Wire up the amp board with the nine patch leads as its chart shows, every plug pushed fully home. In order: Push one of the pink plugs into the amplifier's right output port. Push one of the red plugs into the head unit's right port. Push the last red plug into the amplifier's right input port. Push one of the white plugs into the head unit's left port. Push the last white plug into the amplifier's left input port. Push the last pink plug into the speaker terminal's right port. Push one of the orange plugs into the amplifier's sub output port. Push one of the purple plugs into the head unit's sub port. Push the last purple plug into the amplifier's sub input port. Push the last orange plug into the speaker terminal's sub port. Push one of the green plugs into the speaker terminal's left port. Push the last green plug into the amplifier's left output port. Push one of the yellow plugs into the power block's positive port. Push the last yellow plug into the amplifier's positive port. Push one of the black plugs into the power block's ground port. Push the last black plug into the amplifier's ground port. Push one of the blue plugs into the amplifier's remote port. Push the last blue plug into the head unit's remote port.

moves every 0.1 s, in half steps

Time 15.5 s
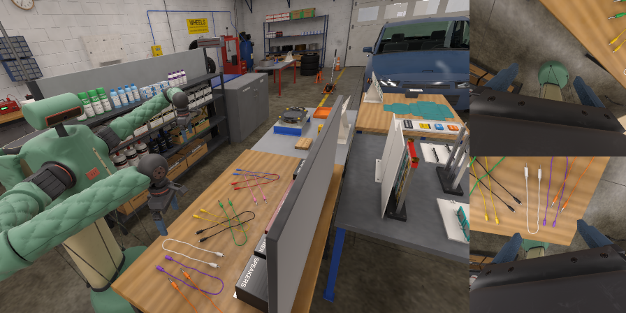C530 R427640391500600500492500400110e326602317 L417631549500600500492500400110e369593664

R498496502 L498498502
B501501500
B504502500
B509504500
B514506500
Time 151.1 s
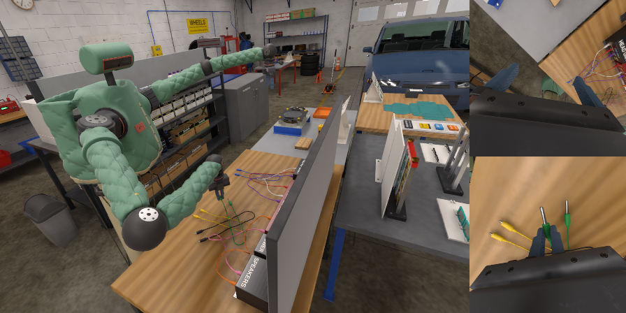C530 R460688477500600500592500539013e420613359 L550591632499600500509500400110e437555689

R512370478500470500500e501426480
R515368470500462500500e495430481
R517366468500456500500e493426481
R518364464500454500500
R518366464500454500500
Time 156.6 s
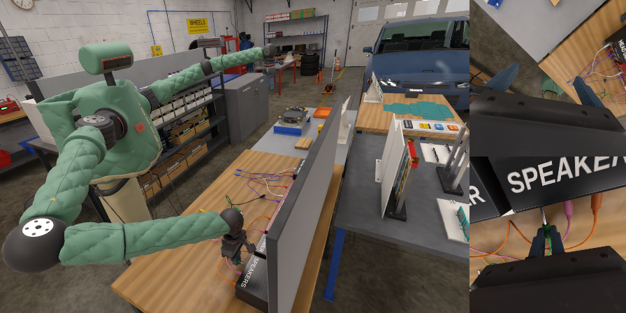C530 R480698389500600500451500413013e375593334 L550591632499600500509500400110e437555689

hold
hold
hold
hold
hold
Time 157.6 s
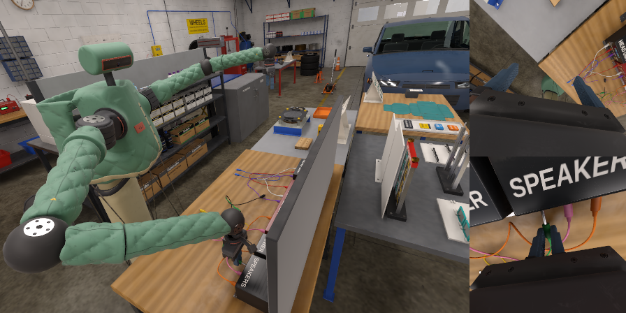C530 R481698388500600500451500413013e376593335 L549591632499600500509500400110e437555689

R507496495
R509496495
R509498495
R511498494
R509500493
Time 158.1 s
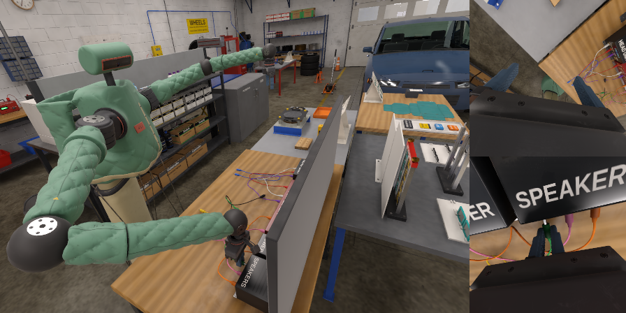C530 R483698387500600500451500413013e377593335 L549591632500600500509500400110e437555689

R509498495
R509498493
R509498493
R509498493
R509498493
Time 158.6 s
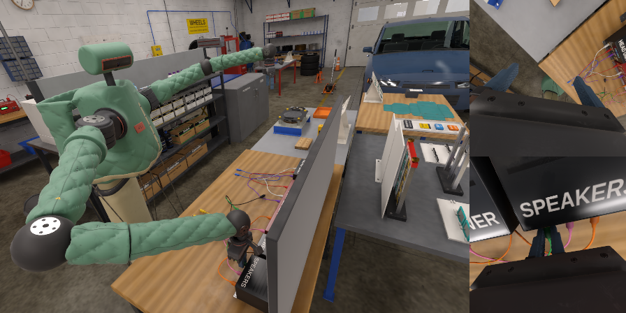C530 R485697385500600500451500413013e379593335 L549591632500600500509500400110e437555689

R511498492
R513498492
R516498490
R516498490
R511498492
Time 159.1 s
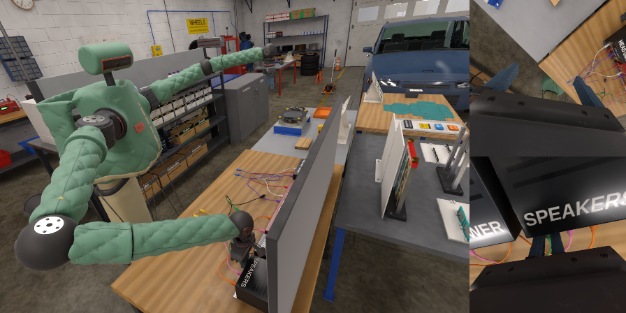C530 R488697384499600500451500413013e381594336 L550591632499600500509500400110e437555689

R507498495
hold
hold
hold
R502498498
R500498500500500498513
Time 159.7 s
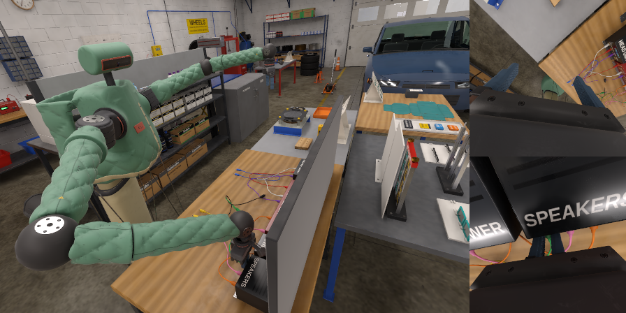C530 R488697384499600500451500413013e381594336 L549591632499600500509500400110e437555689

R498498502
hold
hold
R496492501
R496476501
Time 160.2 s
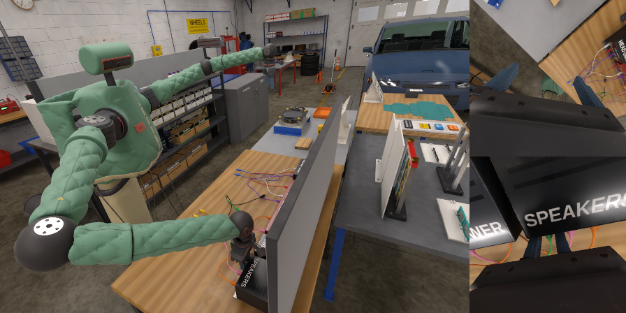C530 R488697384500600500451500413026e380594336 L549591632499600500509500400110e437555689

R493456505
R490430525500504500500
R488416551500508500510
R489434585500514500500e533490509
R490464618500520502500e564500520
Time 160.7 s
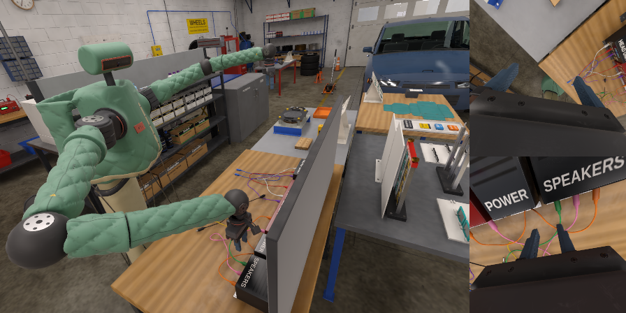C530 R486681397500600500444501417036e379590335 L549590632500600500509500400110e437555689

R491488634500524502500e577514526
R492498640500526500500e586522534
R491502636500524500500e589522538
R491506636500524500500e595522543
R489512636500524500500e598528550
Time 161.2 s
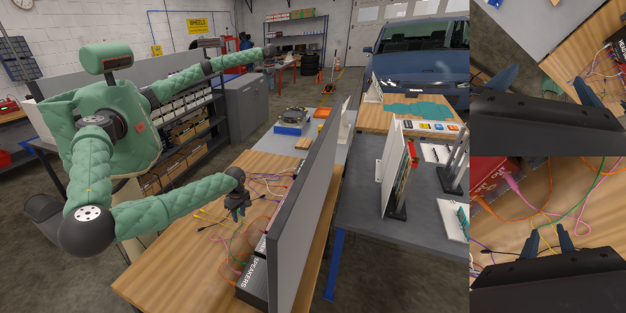C530 R484682433500600500427499432036e398594343 L550591632499600500509500400110e437555689

R489516634500524500500e599532556
R490520628502522500500
R492520618502520500500
R494516588500516498500
R495510558500512498500
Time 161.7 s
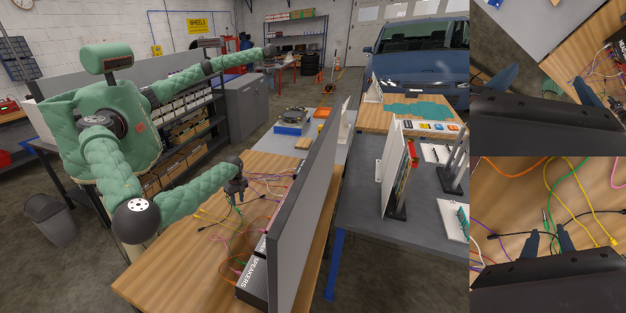C530 R483687462500600499416499446036e419602356 L550591633499600500509500400110e437555689

R496504526
hold
hold
hold
hold
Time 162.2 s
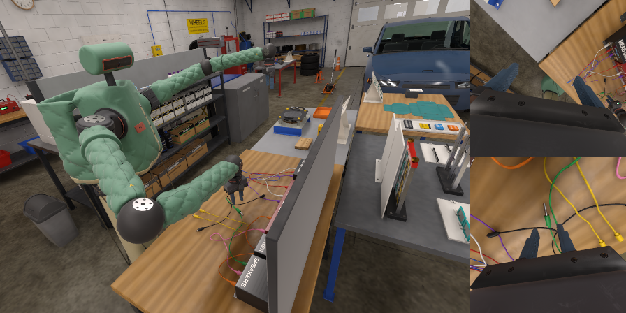C530 R483688464500600500415500447036e421603357 L549591632500600500509500400110e437555689

hold
R498498498
R497498495
R497498495
hold
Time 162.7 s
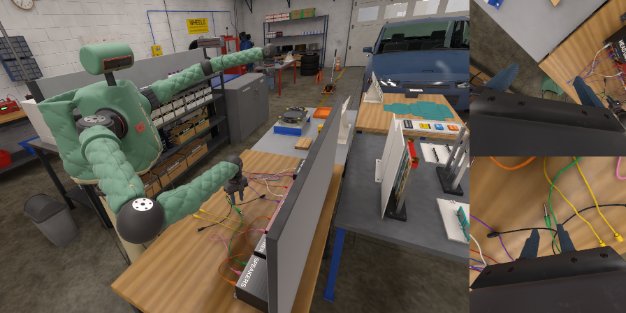C530 R483688464500600500415500447036e421603357 L549591632499600500509500400110e437555689

hold
hold
R498506502500500500493
R497516504
R495532507
R495546509500502500500e517522519
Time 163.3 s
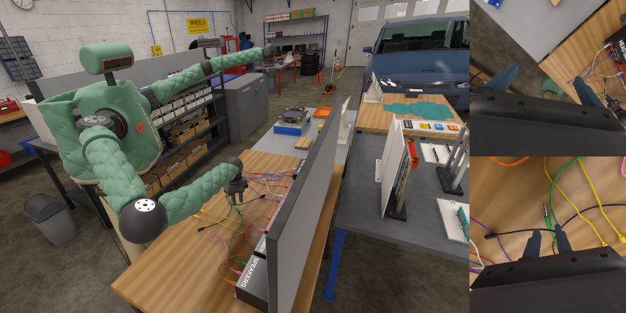C530 R483692465500600500415500447029e422605358 L549591633499600500509500400110e437555689

R495556509
R497552506
R496542501
R498524500
R498512498
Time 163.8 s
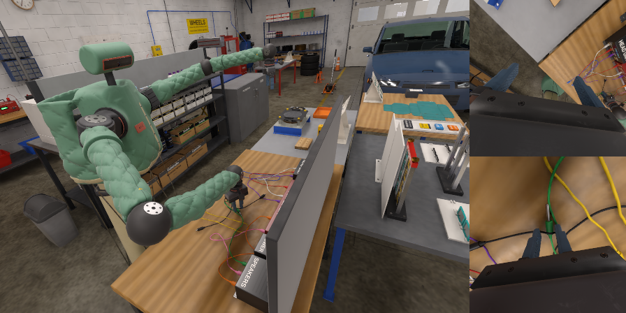C530 R482703467500600500415500448029e424610361 L549591632499600500509500400110e437555689

R498508498500500500490
R498506498500500500490
R498506498500500500490
R498504498502500500490
R498504498502500498490
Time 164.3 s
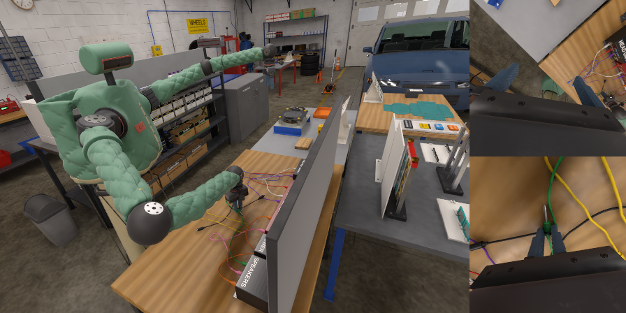C530 R482703467499600500415499447016e424610361 L550591632499600500509500400110e437555689

R496502497500500498492
R496502497500500500493
R496504499500500500493
R498506500500500500493
R498506500500500500493
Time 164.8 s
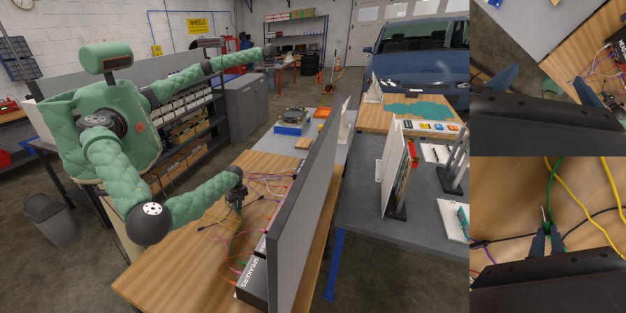C530 R482703467500600500415500447013e424610361 L549591632500600500509500400110e437555689

hold
hold
hold
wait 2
R498490498
R498470498
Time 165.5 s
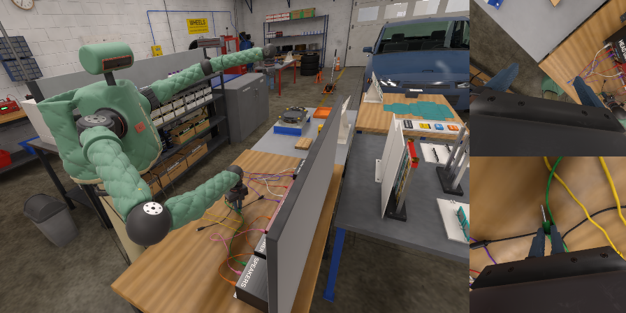C530 R483702467500600500415500447013e424610361 L550591632499600500509500400110e437555689

R501436492500498500500
R503420480500490500500
R532420450500474498495e489452480
R553446419500460498500e481456477
R568478401500450500500e483468481
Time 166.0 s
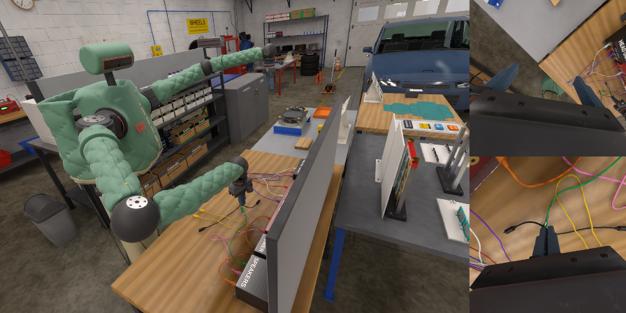C530 R489686457500600500425500434003e419600355 L549591633500600500509500400110e437555689

R570504400500450500500
R568530413500458500500
R557546430500470500500
R537546459500484500500
R521536479
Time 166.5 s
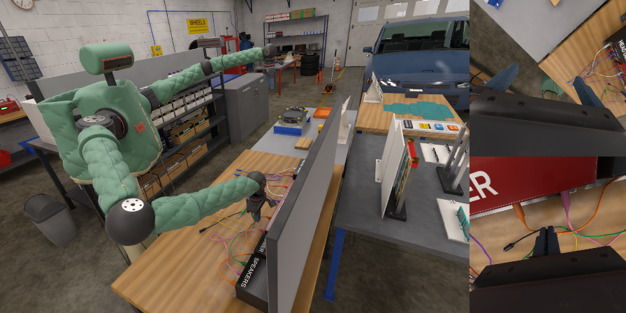C530 R505695437499600501451500413003e417600354 L550591632499600500509500400110e437555689

R507518495
hold
hold
hold
hold
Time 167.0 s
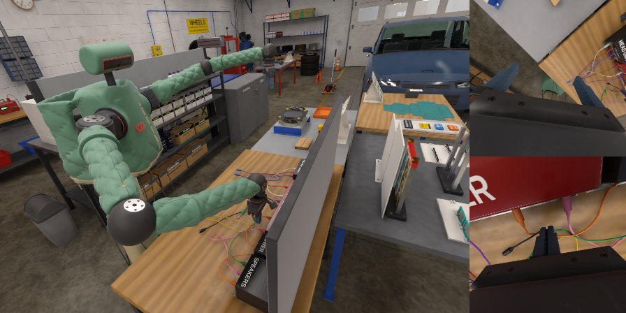C530 R506696437499600500451500413003e418601354 L549591632500600500509500400110e437555689

hold
hold
hold
hold
hold
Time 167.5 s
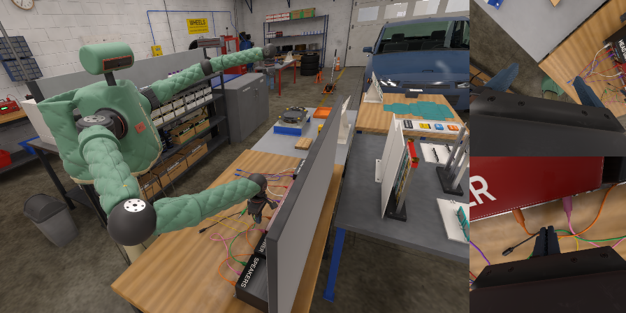C530 R506696437499600500451500413003e418601354 L549591632499600500509500400110e437555689

hold
R498498498
hold
hold
hold
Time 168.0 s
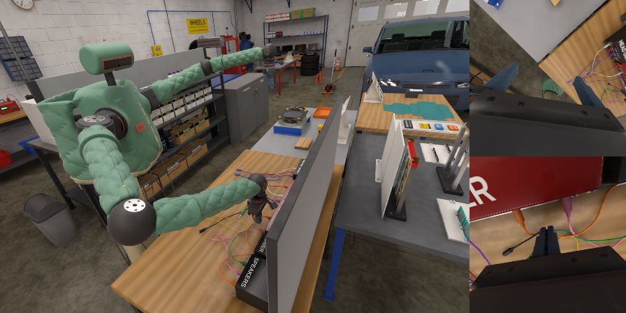C530 R506696437499600500451500413003e418601354 L550591632499600500509500400110e437555689

hold
hold
hold
hold
R493480505
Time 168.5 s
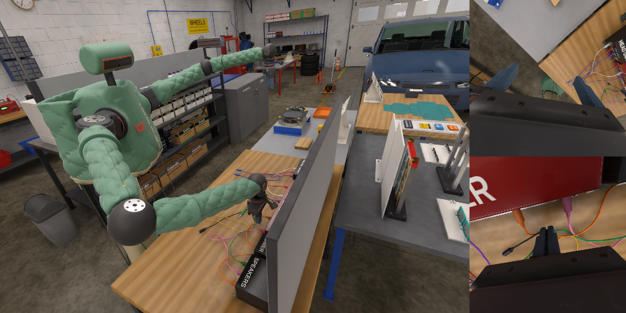C530 R506696437499600500451500413003e418601354 L549591632499600500509500400110e437555689

R488458512
R480426525
R472402538e510468502
R465392557e521462509
R456400576e530470517
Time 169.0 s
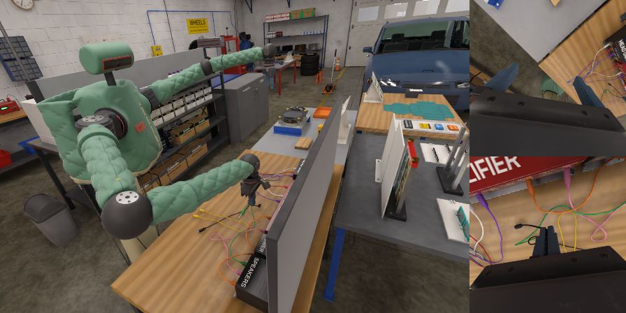C530 R499675447500600500451500413003e417593353 L549591632500600500509500400110e437555689

R451420596e544480529
R449436609
R447450617
R447462619
R439482620e571506562
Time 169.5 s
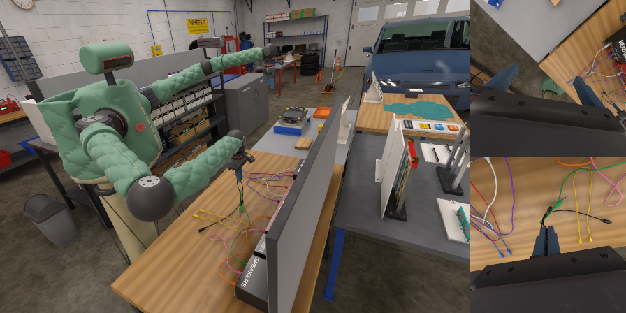C530 R487661477500600500450500413003e430590362 L550591633499600500509500400110e437555689

R432506613e570516570
R430546588e552538557
R430582562e532558541
R433608538e517572533
R435616526e510574528
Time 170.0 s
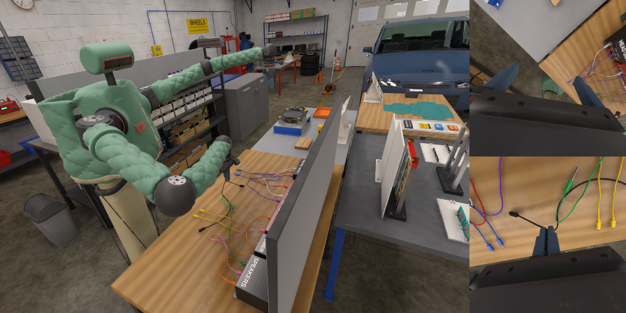C530 R469679496499600500450499413003e441599374 L549591632499600500509500400110e437555689

R440616523
R446606520
R457580516
R472550510500500498527
R485522504
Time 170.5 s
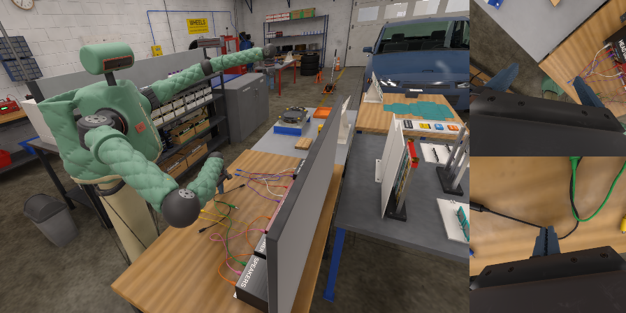C530 R459701501500600500451500413012e441615379 L549591633499600500509500400110e437555689

R494506499
hold
hold
hold
hold
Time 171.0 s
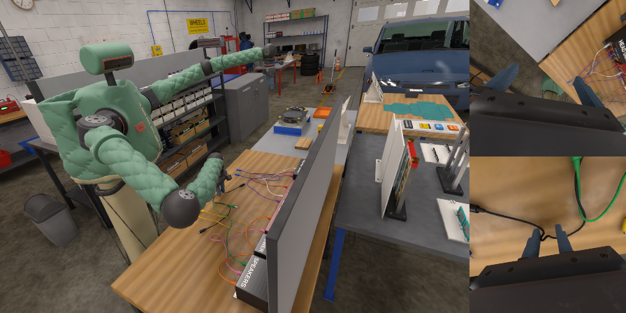C530 R459701500500600500451500413030e441616379 L549591632499600500509500400110e437555689

hold
hold
hold
R499486496500500500506
R501472492
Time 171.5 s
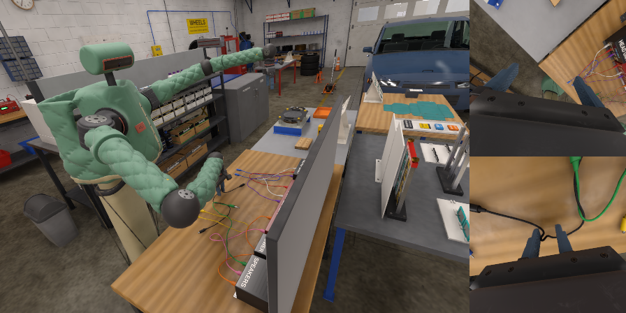C530 R459700500500600500450500413036e441615379 L550591632499600500509500400110e437555689

R512458474500498500500
R525454453500496500500
R539458429500496500500
R548468414500496500500e462454447
R548474414500496500500
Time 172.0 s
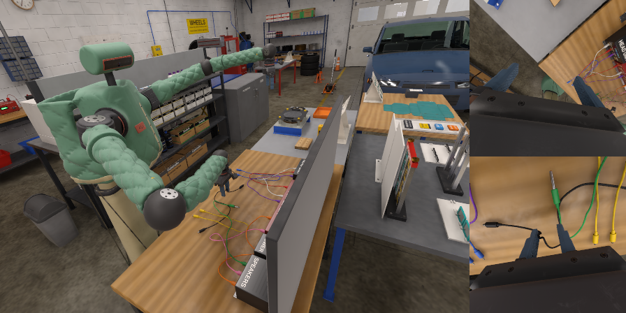C530 R468690484500600500453500412036e434606368 L549591632500600500509500400110e437555689

R544480424500496500500
R530488448
R519490467500498500500
R509492483
hold
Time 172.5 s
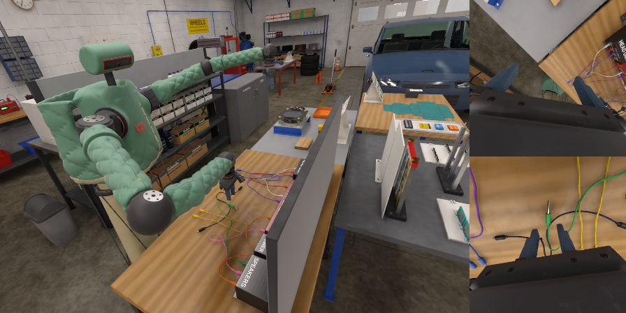C530 R474688474499600500455500411036e427601361 L550591633499600500509500400110e437555689

hold
hold
hold
hold
R496498499
hold
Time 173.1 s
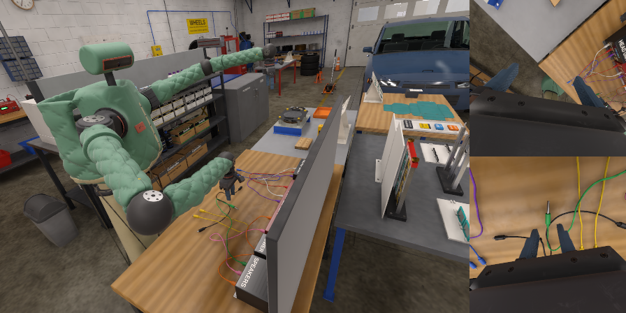C530 R474688474500600500455500411036e427600361 L549591632499600500509500400110e437555689

hold
hold
R498504498500504500485
R498512498500510500500
R498524498500520500500
R498534498500528500500
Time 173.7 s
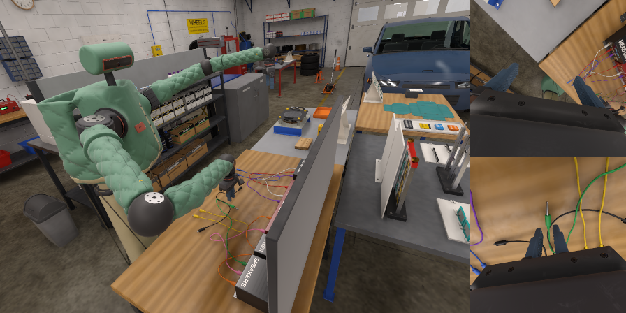C530 R474692474499600500446500416021e427602362 L549591632499600500509500400110e437555689

R498548500500528500500
R498558500500524498500
R498550500500516498500
R498532498
R498514498
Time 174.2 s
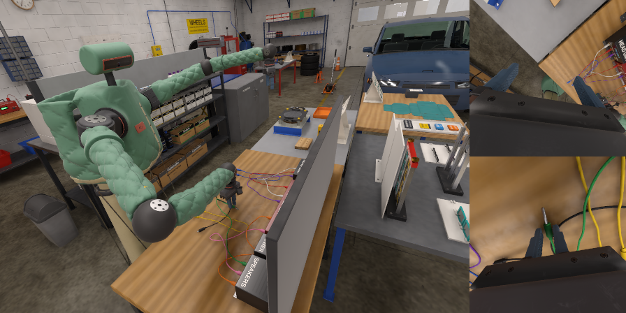C530 R474703474500600500434500425021e427610363 L550591632499600500509500400110e437555689

R496504497
hold
R498498498500500500479
hold
hold
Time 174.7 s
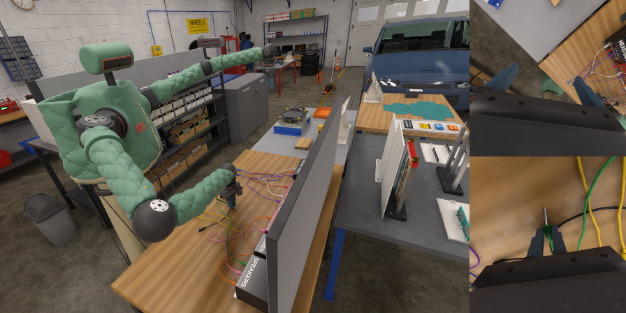C530 R474704474500600500434500425013e427610363 L549591632499600500509500400110e437555689

hold
hold
hold
hold
hold
hold
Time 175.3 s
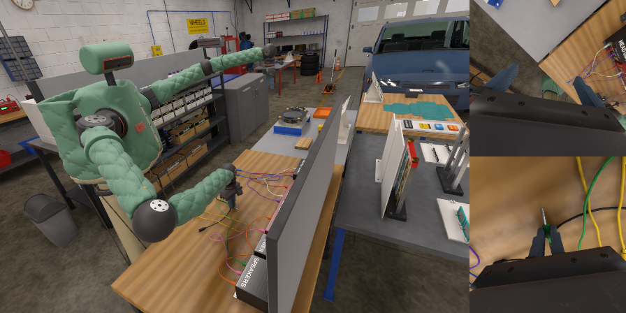C530 R474704474500600500434500425013e427610363 L549591632499600500509500400110e437555689

hold
hold
R498496500
R498484500
R498464498e508480501
R501434492
